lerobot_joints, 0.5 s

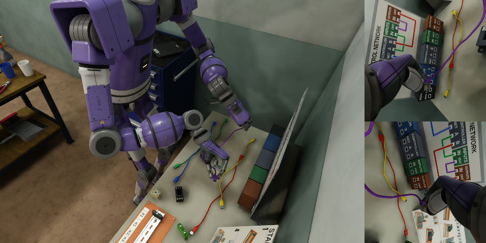R joints 31 26 -50 109 -20 -77 21, 443 -138 813, 23 -53 -81, 92 40 0, 1, tips 15 36 124, 16 59 125, 6 45 63, -10 43 56. L joints 30 37 -50 113 -10 -63 14, 446 158 813, 35 46 -82, -80 60 0, 1, tips 15 -36 124, 16 -59 125, 7 -45 63, -10 -43 56. Torso joints 487. Base. Camera 562 -591 1526, -36 62 -70, 85 52 2
{"right_j1.pos": 30.9, "right_j2.pos": 26.4, "right_j3.pos": -50.4, "right_j4.pos": 109.0, "right_j5.pos": -19.7, "right_j6.pos": -76.6, "right_j7.pos": 20.8, "right_grip.pos": 1, "right_thumb_x.pos": 15.1, "right_thumb_y.pos": 35.5, "right_thumb_z.pos": 123.7, "right_index_x.pos": 15.8, "right_index_y.pos": 58.5, "right_index_z.pos": 125.0, "right_middle_x.pos": 6.1, "right_middle_y.pos": 44.8, "right_middle_z.pos": 63.2, "right_ring_x.pos": -10.5, "right_ring_y.pos": 42.9, "right_ring_z.pos": 55.8, "left_j1.pos": 30.4, "left_j2.pos": 36.8, "left_j3.pos": -49.9, "left_j4.pos": 112.6, "left_j5.pos": -10.1, "left_j6.pos": -63.3, "left_j7.pos": 13.9, "left_grip.pos": 1, "left_thumb_x.pos": 15.3, "left_thumb_y.pos": -36.2, "left_thumb_z.pos": 123.6, "left_index_x.pos": 15.7, "left_index_y.pos": -59.2, "left_index_z.pos": 124.7, "left_middle_x.pos": 6.6, "left_middle_y.pos": -44.7, "left_middle_z.pos": 62.8, "left_ring_x.pos": -10.0, "left_ring_y.pos": -43.0, "left_ring_z.pos": 55.9, "t1.pos": 486.9, "forward.pos": 0.0, "left.pos": 0.0, "turn_left.pos": 0.0}

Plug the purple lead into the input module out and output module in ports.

{"right_j1.pos": 31.7, "right_j2.pos": 39.9, "right_j3.pos": -52.3, "right_j4.pos": 114.3, "right_j5.pos": -7.1, "right_j6.pos": -58.6, "right_j7.pos": 10.6, "right_grip.pos": 0, "right_thumb_x.pos": 16.2, "right_thumb_y.pos": 48.4, "right_thumb_z.pos": 119.1, "right_index_x.pos": 17.8, "right_index_y.pos": 46.1, "right_index_z.pos": 120.2, "right_middle_x.pos": 6.0, "right_middle_y.pos": 44.7, "right_middle_z.pos": 63.4, "right_ring_x.pos": -10.7, "right_ring_y.pos": 43.0, "right_ring_z.pos": 55.6, "left_j1.pos": 36.4, "left_j2.pos": 34.5, "left_j3.pos": -57.6, "left_j4.pos": 111.8, "left_j5.pos": -4.1, "left_j6.pos": -56.7, "left_j7.pos": 4.0, "left_grip.pos": 1, "left_thumb_x.pos": 17.1, "left_thumb_y.pos": -49.0, "left_thumb_z.pos": 119.0, "left_index_x.pos": 17.6, "left_index_y.pos": -47.2, "left_index_z.pos": 120.4, "left_middle_x.pos": 6.6, "left_middle_y.pos": -45.0, "left_middle_z.pos": 62.7, "left_ring_x.pos": -10.0, "left_ring_y.pos": -42.4, "left_ring_z.pos": 55.6, "t1.pos": 487.1, "forward.pos": -0.2, "left.pos": -0.1, "turn_left.pos": 0.0}
